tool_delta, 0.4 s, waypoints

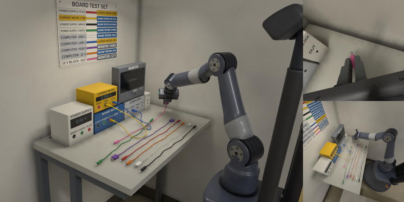R 117 493 1467, -6 75 66, 100 0 9, 9. Base. Camera 569, 2 32 95, 100 -6 0

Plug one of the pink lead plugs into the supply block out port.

R511487497524501474491 B500500500
